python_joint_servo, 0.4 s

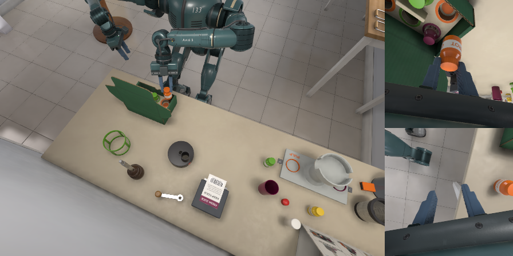R joints 100 71 -88 121 -69 88 -64, 360 -242 893, -6 28 -96, 91 42 7, 44. L joints 117 20 -104 101 85 -88 104, 505 82 942, 45 22 -87, -45 89 0, 28. Torso joints 252. Base. Camera 914 384 1612, -38 -16 -91, -41 91 1
right.servo_j([1.738, 1.240, -1.532, 2.110, -1.202, 1.530, -1.119])
right.gripper.move(0.044)
left.servo_j([2.043, 0.357, -1.823, 1.756, 1.481, -1.544, 1.819])
left.gripper.move(0.028)
torso.move(0.252)
base.move(0.000, 0.000, 0.000)

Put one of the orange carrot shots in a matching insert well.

right.servo_j([1.772, 0.976, -1.569, 1.993, -1.456, 1.615, -1.263])
left.servo_j([1.965, 0.273, -1.884, 1.749, 1.413, -1.479, 1.923])
left.gripper.move(0.024)
